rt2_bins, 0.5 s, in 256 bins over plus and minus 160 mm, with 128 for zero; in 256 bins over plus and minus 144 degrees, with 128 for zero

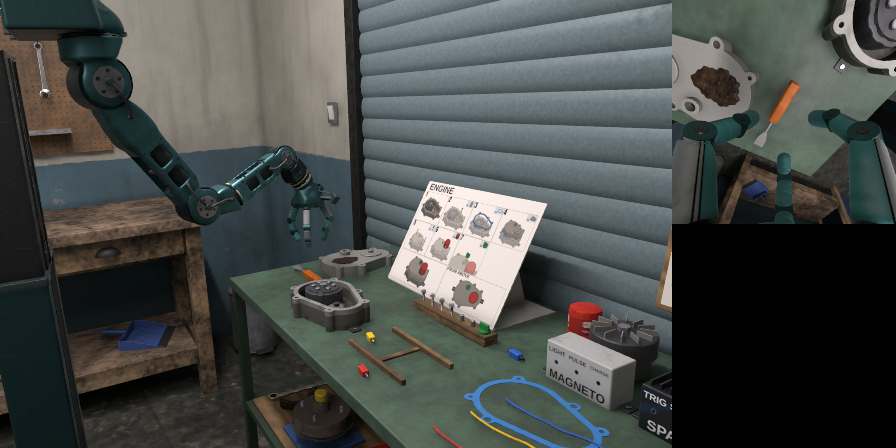R 572 129 128, 0 0 -100, -100 -4 0, 66, tips 0 -42 152, 35 20 152, -35 20 152. Base. Camera 40 -1237 520, 40 89 -24, 91 -42 -5

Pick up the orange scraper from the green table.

0 129 128 93 128 128 128 142 128 128 128 128 128 128 128 128 128 128 128 128
